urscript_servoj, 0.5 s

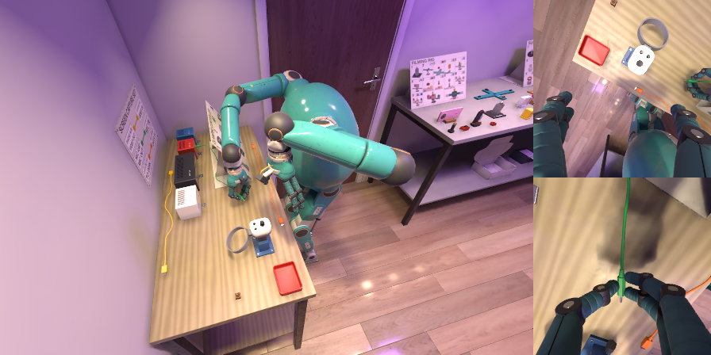R joints 119 0 -95 67 111 -71 -129, 365 208 62, -1 0 -100, -82 -57 0, 6, tips 0 -12 145, 12 11 146, -12 9 146. L joints 106 130 -68 126 -58 107 -33, 225 440 295, 0 0 -100, 53 -85 0, 126, tips 0 75 145, 12 -74 147, -12 -74 147. Torso joints 469. Base. Camera 309 925 837, -7 -72 -69, -99 15 -7
servoj([2.0747, 0.0019, -1.6553, 1.1630, 1.9416, -1.2329, -2.2592]) # right
rq_move(244) # right
set_thumb([0.000, -0.012, 0.145]) # right
set_index([0.012, 0.011, 0.146]) # right
set_middle([-0.012, 0.009, 0.146]) # right
servoj([1.8579, 2.2710, -1.1804, 2.1939, -1.0159, 1.8625, -0.5826]) # left
rq_move(0) # left
set_thumb([0.000, 0.075, 0.145]) # left
set_index([0.012, -0.074, 0.147]) # left
set_middle([-0.012, -0.074, 0.147]) # left
set_torso([0.469])
set_base([0.000, 0.000, 0.0000])

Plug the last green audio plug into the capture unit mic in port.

servoj([2.0732, 0.0135, -1.6435, 1.0942, 1.9586, -1.2706, -2.2295]) # right
rq_move(255) # right
set_thumb([0.000, 0.000, 0.140]) # right
set_index([0.012, 0.003, 0.143]) # right
set_middle([-0.012, 0.001, 0.143]) # right
set_base([0.000, 0.000, 0.0001])
